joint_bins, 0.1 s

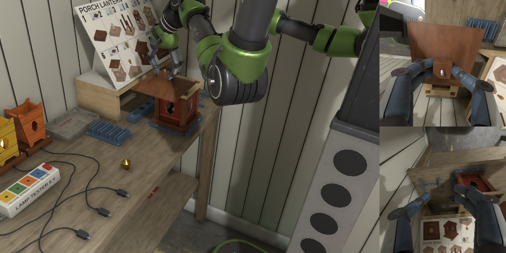R joints -2 -30 127 -39 -76 -87, 358 -273 216, 34 5 -94, -15 99 0, 46, tips 0 -32 146, 12 31 146, -12 31 147. L joints -38 4 105 -28 -80 -136, 466 -13 244, -1 0 -100, 99 15 -1, 28, tips 0 22 144, 12 -23 146, -12 -23 146. Torso joints 843. Base. Camera -115 742 668, 44 -71 -55, -83 -56 6

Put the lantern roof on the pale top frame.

128 128 128 128 128 128 92 128 128 128 128 128 128 128 128 128 123 137 115 126 129 135 27 128 128 128 128 128 128 128 128 128 128 128 128 128
